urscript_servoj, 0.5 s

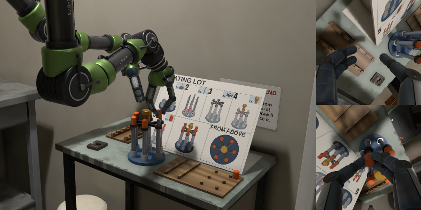R joints -6 -6 114 -21 -76 -145, 474 -218 1030, -2 2 -100, -87 49 3, 10, tips 0 -14 145, 12 12 147, -12 13 146. L joints -12 36 48 50 -104 51, 610 -17 1009, 3 -34 -94, -75 -63 20, 44, tips 0 31 145, 12 -30 147, -12 -30 147. Torso joints 822. Camera -467 -916 1389, 77 58 -28, 61 -80 3
servoj([-0.0997, -0.1031, 1.9863, -0.3736, -1.3238, -2.5342]) # right
rq_move(235) # right
set_thumb([0.000, -0.014, 0.145]) # right
set_index([0.012, 0.012, 0.147]) # right
set_middle([-0.012, 0.013, 0.146]) # right
servoj([-0.2018, 0.6197, 0.8413, 0.8738, -1.8216, 0.8824]) # left
rq_move(166) # left
set_thumb([0.000, 0.031, 0.145]) # left
set_index([0.012, -0.030, 0.147]) # left
set_middle([-0.012, -0.030, 0.147]) # left
set_torso([0.822])

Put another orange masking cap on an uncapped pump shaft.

servoj([-0.0956, -0.1029, 1.9064, -0.3731, -1.2698, -2.5154]) # right
rq_move(241) # right
set_thumb([0.000, -0.013, 0.144]) # right
set_index([0.012, 0.012, 0.146]) # right
set_middle([-0.012, 0.011, 0.145]) # right
servoj([-0.2017, 0.6194, 0.8421, 0.8739, -1.8219, 0.8827]) # left
set_thumb([0.000, 0.030, 0.145]) # left
